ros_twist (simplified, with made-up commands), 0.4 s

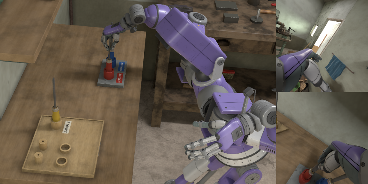R 377 -507 195, 8 -4 -100, 96 -28 9, 0, tips 14 37 124, 23 52 125, 6 53 124, -10 43 56. L 247 382 455, 84 -39 -38, -44 -89 -7, 96, tips 15 12 123, 21 -106 124, 4 -106 125, -13 -107 122. Base. Camera 602 1216 1291, -17 -77 -61, -98 17 6

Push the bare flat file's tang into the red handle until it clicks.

right_twist: {linear: {x: 0.001, y: 0.000, z: 0.042}, angular: {x: 0.00, y: 0.00, z: 0.00}}
right_gripper: {position: 0.000}
right_thumb: {thumb_x: 0.000, thumb_y: 0.000, thumb_z: 0.000}
right_index: {index_x: 0.000, index_y: 0.000, index_z: 0.000}
right_middle: {middle_x: 0.000, middle_y: 0.000, middle_z: 0.000}
right_ring: {ring_x: 0.000, ring_y: 0.000, ring_z: 0.000}
left_twist: {linear: {x: 0.000, y: 0.000, z: 0.000}, angular: {x: 0.00, y: 0.00, z: 0.00}}
left_gripper: {position: 0.096}
left_thumb: {thumb_x: 0.000, thumb_y: 0.000, thumb_z: 0.000}
left_index: {index_x: 0.000, index_y: 0.000, index_z: 0.000}
left_middle: {middle_x: 0.000, middle_y: 0.000, middle_z: 0.000}
left_ring: {ring_x: 0.000, ring_y: 0.000, ring_z: 0.000}
cmd_vel: {linear: {x: 0.000, y: 0.000}, angular: {z: 0.000}}
